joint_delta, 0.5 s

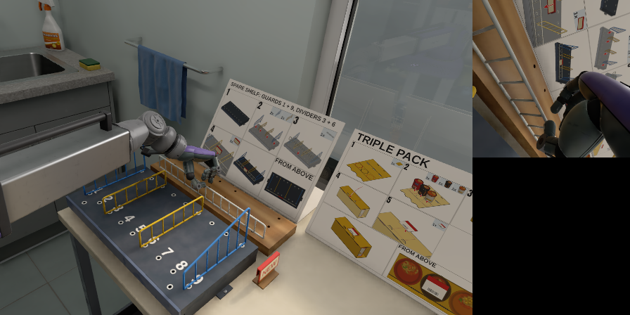R joints -28 85 246 -45 -58 18, 822 267 918, 13 -56 -82, 97 23 0, 0, tips 18 34 104, 18 62 105, 7 36 87, -9 31 78, -19 33 71. Torso joints 657. Base. Camera 430 -359 1474, 51 68 -53, 82 -56 8

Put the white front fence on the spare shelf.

R502502532501501497501t500500500i500500499m499500499r501500500l500500500 B472488499
